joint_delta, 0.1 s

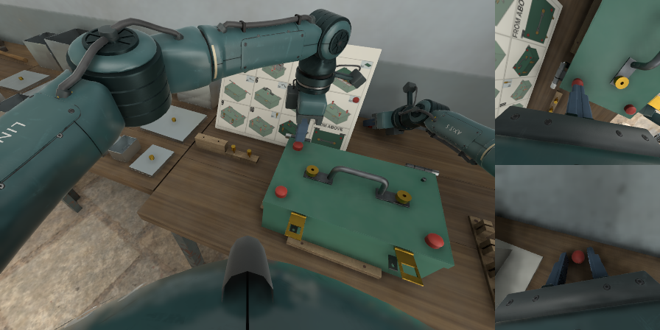R joints 67 41 -78 39 -81 29 -22, 720 -426 819, 73 11 -67, 14 -99 0, 36. L joints 96 -14 -96 49 100 -89 146, 499 -121 950, 0 1 -100, -99 12 0, 0. Torso joints 358. Base. Head 0 48. Camera 108 0 1284, 67 0 -74, 0 -100 0

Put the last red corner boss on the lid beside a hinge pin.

R500499502497502501496464 B500500500 E500500
